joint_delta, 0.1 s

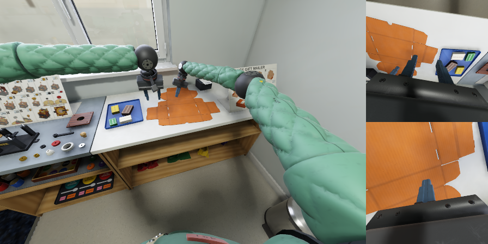R joints 88 12 -99 46 119 -86 27, 992 -4 848, -28 31 -91, -3 94 33, 0. L joints 105 42 -98 119 85 -86 83, 710 118 1007, 25 5 -97, -12 99 2, 48. Torso joints 582. Base. Camera 149 -3 1347, 73 -4 -68, -6 -100 0

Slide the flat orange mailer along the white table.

R498501500502499502500500 L490468479546436511603494 B500500500
